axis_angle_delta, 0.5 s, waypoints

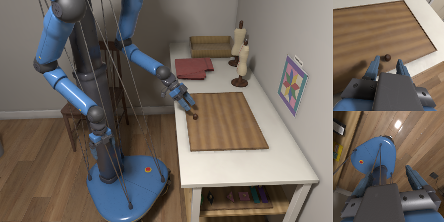R 92 -216 772, 0 0 -100, -27 -96 0, 94. L 371 184 884, 71 0 -71, -1 -100 0, 49. Base. Camera 839 -885 1683, -41 70 -58, 88 48 -3

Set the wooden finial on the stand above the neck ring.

right position: 0.0 0.0 0.0
left position: 2.8 0.0 -3.9; rotation: -0.98 -0.20 0.10 0.3
base: 0.0 0.0 0.0
